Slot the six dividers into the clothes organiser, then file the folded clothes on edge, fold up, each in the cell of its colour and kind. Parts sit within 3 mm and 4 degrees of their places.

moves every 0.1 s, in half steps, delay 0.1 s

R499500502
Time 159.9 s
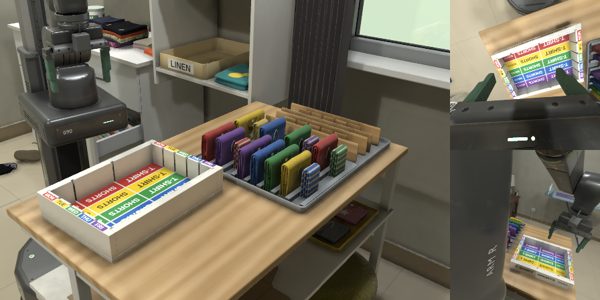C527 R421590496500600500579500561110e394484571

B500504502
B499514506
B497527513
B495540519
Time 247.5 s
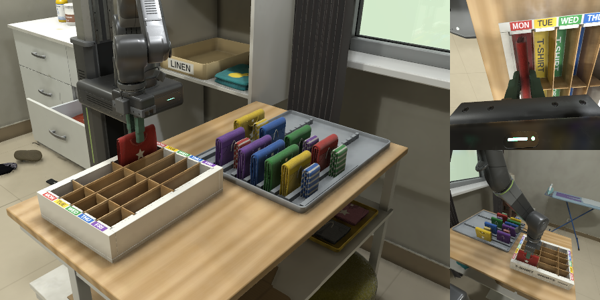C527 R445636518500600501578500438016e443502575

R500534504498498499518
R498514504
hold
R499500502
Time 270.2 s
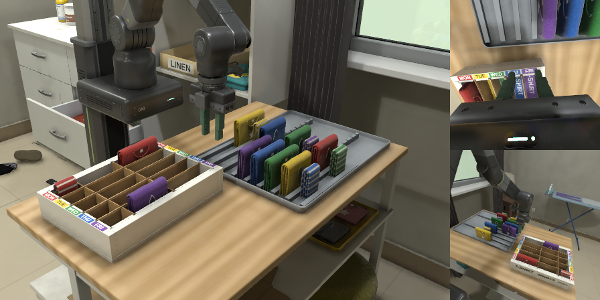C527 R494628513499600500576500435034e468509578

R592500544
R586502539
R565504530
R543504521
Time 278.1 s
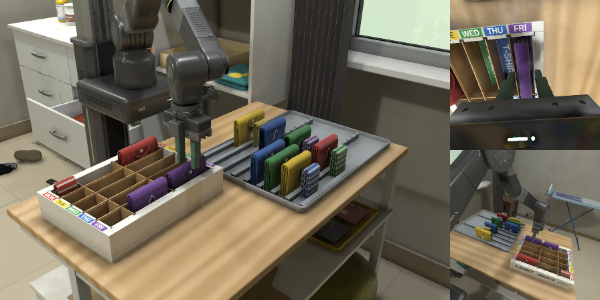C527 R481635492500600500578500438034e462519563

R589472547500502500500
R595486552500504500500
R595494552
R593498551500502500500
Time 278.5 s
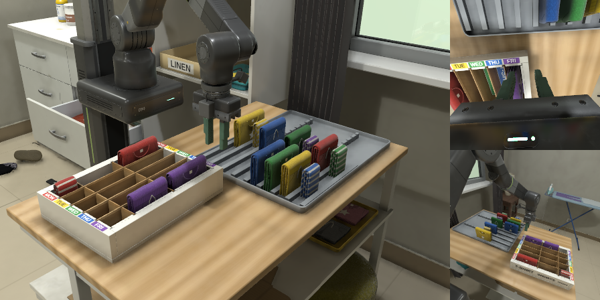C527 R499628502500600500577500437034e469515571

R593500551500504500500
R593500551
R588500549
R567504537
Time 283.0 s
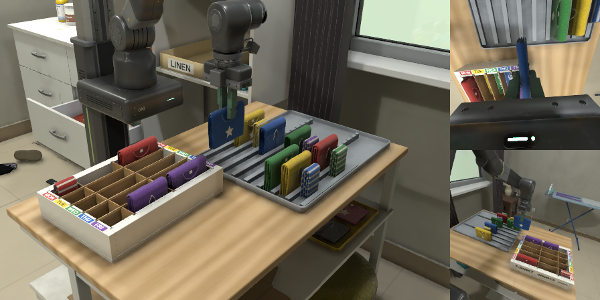C527 R500613508500600500577500436015e467507580

R399502467500498500500
R402504469
R408506471499498502500
R431510479
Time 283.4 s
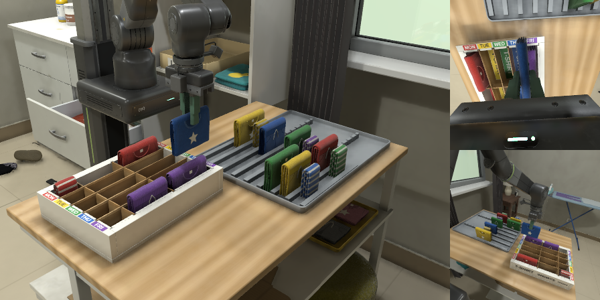C527 R479614501500600500578500437015e457505576

R455514487
R480510496
R493502501
hold
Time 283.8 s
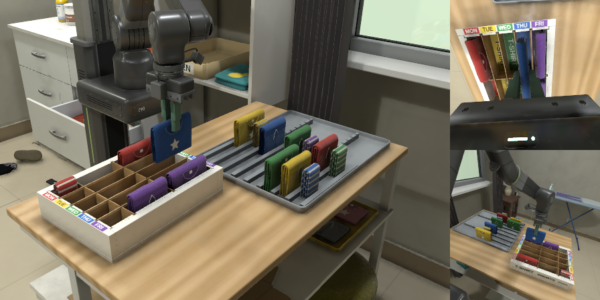C527 R470616498500600500578500438015e453506573

hold
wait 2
R503498503
hold
hold
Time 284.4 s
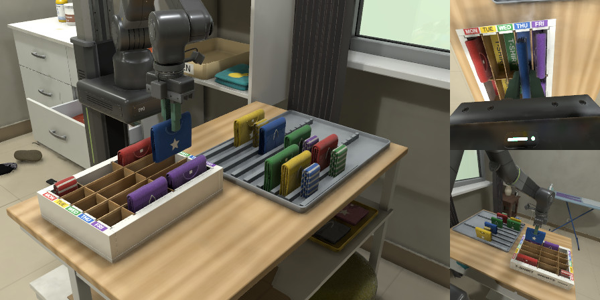C527 R471616498500600500578500438015e453506573

hold
R499516502
R501538503
R501562503
R499578502
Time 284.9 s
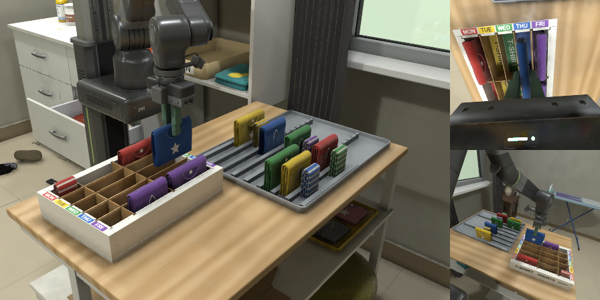C527 R471620498500600500578500438015e454507571

R498584504
R498576504
R501554503
R499532502500498500519
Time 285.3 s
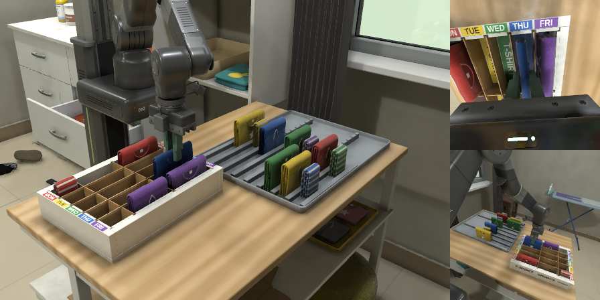C527 R471638498500600500578500438015e457515564

R499514502
hold
hold
hold
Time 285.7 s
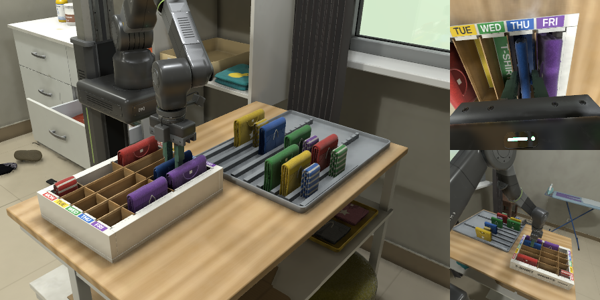C527 R471643498500600500579501438034e458518562

hold
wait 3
R501480503
R505460504
R525442508498502499500
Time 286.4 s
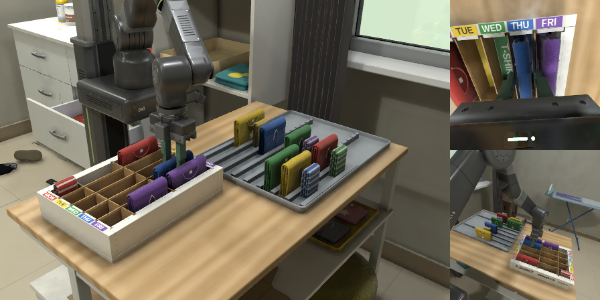C527 R471640498500600500579501438034e458517562

R554438512
R580452517
R596472519502502501500
R604486521
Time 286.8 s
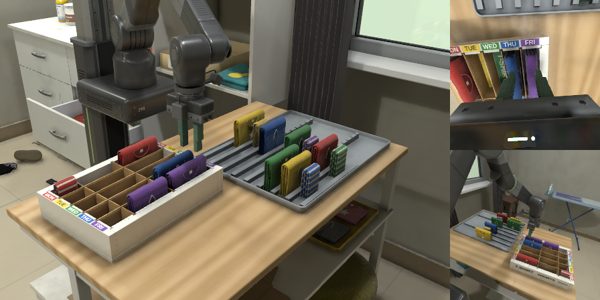C527 R484629501500600500578500438034e461512569

R605494523500502500500
R603496523
R604496521499502497500
R604500521
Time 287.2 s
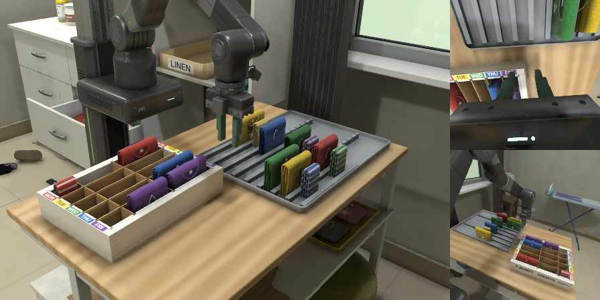C527 R507628505499600500577500436034e472515573

R603500523500502500500
R602500522500504500500
R596502519
R574504514
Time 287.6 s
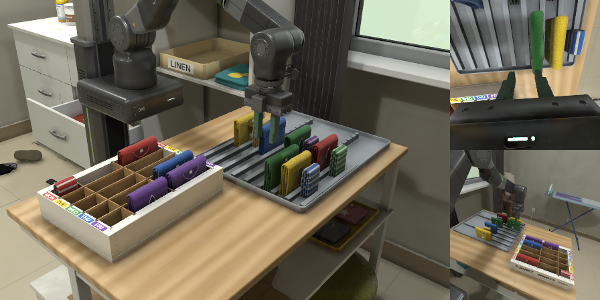C527 R530628510499600500576500435034e483522576

R550504511
R524502506
hold
hold
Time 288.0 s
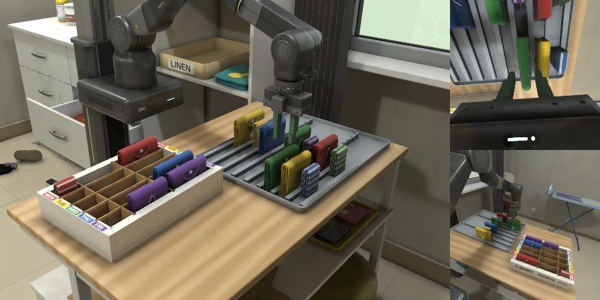C527 R539629512499600500576500435034e490527577

hold
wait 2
R498498499
hold
R497498501
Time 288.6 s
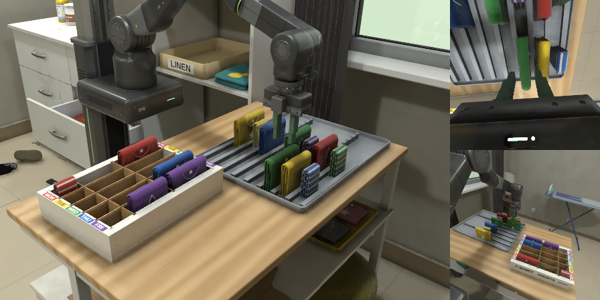C527 R539629511500600500576500435034e490527577

R497498501
hold
R497502501
R498516504
R498532504
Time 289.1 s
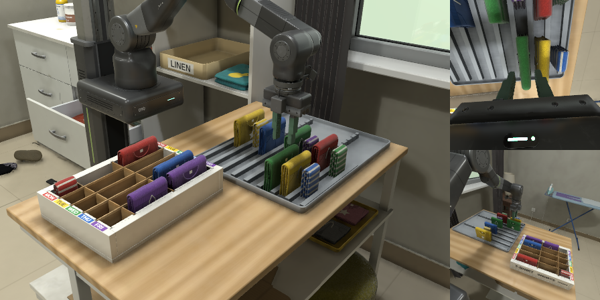C527 R539630511500600500576500435034e490527576

R498550504
R497560503
R497552501
R497532501
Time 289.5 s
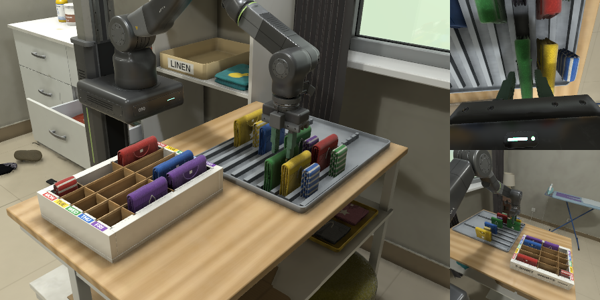C527 R539640512500600500576500435034e492531575

R499512502
R499502502
hold
R499498502500500500478
hold
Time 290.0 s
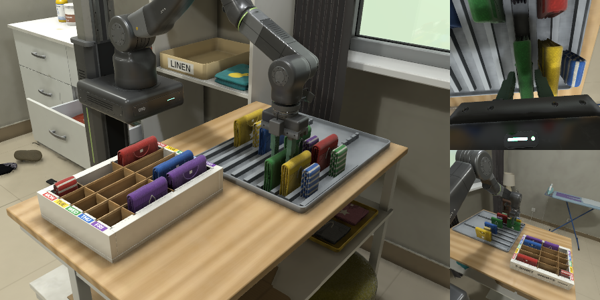C527 R539644512500600500576500435034e493533574

hold
hold
hold
hold
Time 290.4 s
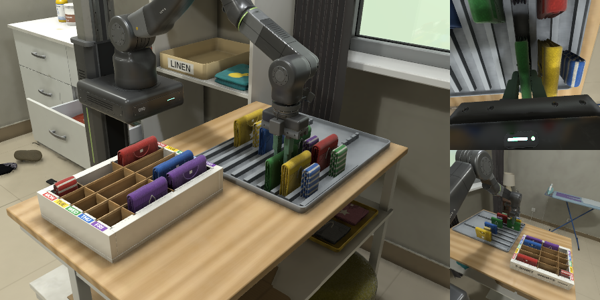C527 R539644512500600500576500435017e493533574

hold
hold
R498480499500500500494
R498458499
R499426502
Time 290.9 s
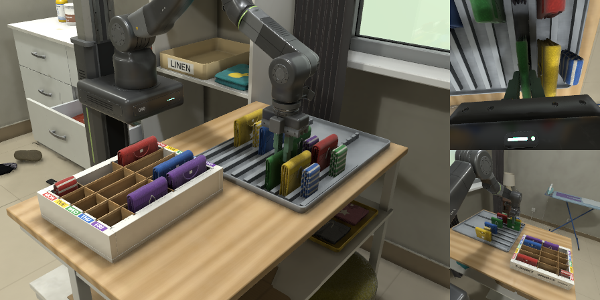C527 R539642511500600500576500435016e493533574

R497404503
R487396501
R470404498
R439428496
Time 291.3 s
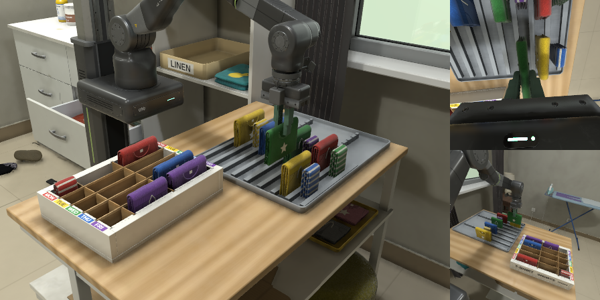C527 R537622511500600500576500435015e488524578

R411456494500498500500
R395476492
R392486493500498500500
R392492493
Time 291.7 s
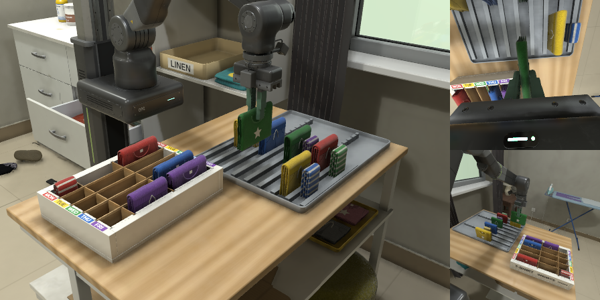C527 R518613509500600500576499435015e476512580

R392494493500498500500
R391498495
R391498495501498503500
R392500493
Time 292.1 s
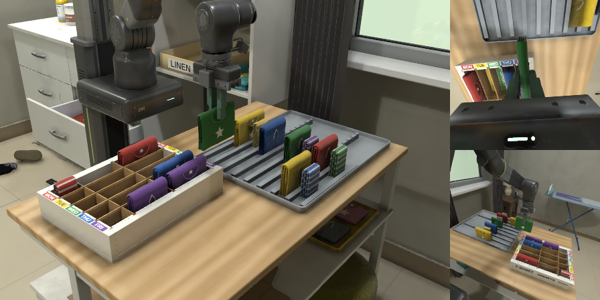C527 R494612508501600500577499436015e464505580

R395500492499498502500
R394504494500498500500
R400506494500498500500
R425512496
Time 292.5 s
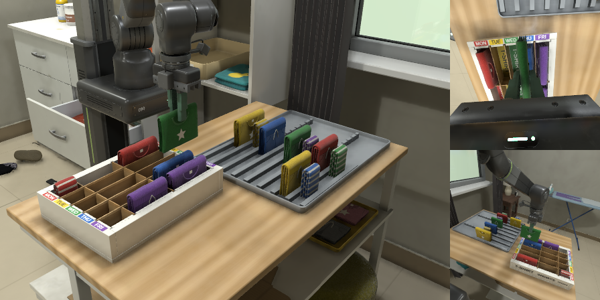C527 R471613505500600500578500438015e453502579

R452514499
R478508501
hold
R499498502
